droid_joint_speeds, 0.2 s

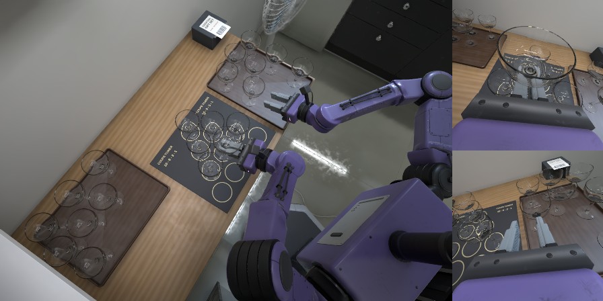R joints 102 57 70 127 5 63 69, 576 -131 127, 88 22 -42, 24 -97 0, 36. L joints 144 14 46 125 35 94 103, 526 130 176, 83 37 -42, 41 -91 0, 10. Torso joints 699. Base. Camera 353 324 910, 21 -24 -95, -63 -77 6

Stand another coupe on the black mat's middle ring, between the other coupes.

[0.04, -0.02, 0.02, -0.15, 0.11, -0.02, -0.05, 0.61, -0.43, -0.35, -0.15, -0.09, -0.39, -0.10, 0.49, 1.00, 0.000, 0.000, 0.000, 0.00]
